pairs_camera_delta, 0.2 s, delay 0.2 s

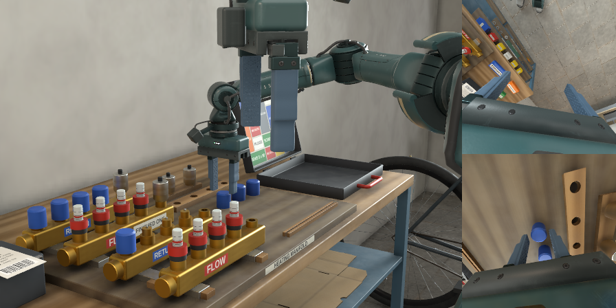R -17 75 1447, 0 97 23, -84 -13 53, 42. L 33 -28 617, 0 97 24, 20 23 -95, 110. Base. Camera 480, 0 -97 -24

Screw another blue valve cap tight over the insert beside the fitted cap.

R: position x=+1 y=+18 z=+4 rotation rx=+0.0 ry=+0.1 rz=+0.0 | L: position x=+0 y=+0 z=+0 | base forward=+0 left=+0 turn_left=+0.0
